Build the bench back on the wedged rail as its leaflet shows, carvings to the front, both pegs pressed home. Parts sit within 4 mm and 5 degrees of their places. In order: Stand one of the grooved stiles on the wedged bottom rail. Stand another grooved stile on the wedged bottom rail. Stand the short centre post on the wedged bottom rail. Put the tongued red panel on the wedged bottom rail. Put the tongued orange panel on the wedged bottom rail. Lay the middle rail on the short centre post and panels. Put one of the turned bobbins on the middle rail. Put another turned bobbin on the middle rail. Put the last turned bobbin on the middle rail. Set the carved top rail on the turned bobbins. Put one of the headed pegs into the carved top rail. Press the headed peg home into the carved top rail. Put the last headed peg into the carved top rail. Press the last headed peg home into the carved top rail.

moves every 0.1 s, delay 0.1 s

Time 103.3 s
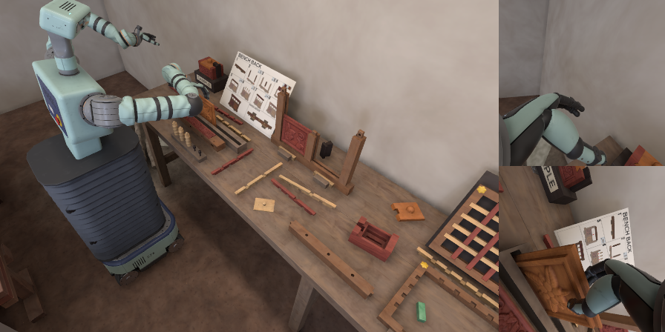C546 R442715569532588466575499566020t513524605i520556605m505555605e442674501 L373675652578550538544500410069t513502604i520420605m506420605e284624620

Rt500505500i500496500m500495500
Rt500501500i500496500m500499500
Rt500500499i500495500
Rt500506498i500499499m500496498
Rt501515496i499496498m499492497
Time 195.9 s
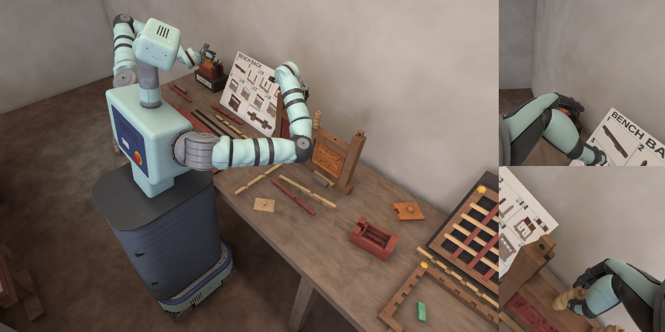C546 R551679512503600502575496565017t512523604i520552606m505554605e540664426 L460675603578550538544500410069t513502604i520420605m506420605e370624570

hold
hold
R500500499500500501500t500505499i500496499
Rt500502500i500499500m500499500
Rt500499500i500501500m500501500
Rt500499500i499501500m500502500
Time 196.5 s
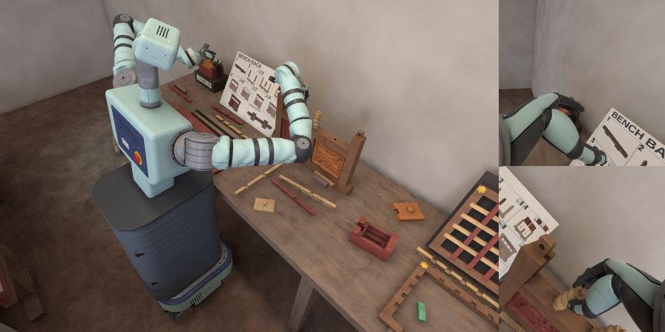C546 R551679512502600502575497566018t512522604i520552606m505554605e540664426 L460675603578550538544500410069t513502604i520420605m506420605e370624570

R499499499t500498500i499502500m500502500
Rt500498500i500503500m500503500
Rt500495500i500507500m500506500
Rt500494500i500510499m500507500
Rt501496500i500507499
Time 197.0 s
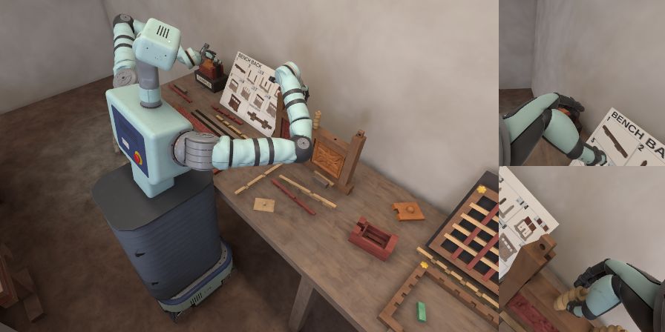C546 R551679512502600502576497565026t512519604i520557606m505558606e540664426 L460675603578550538544500410069t513502604i520420605m506420605e370624570

hold
hold
hold
hold
R499496499
R499492499
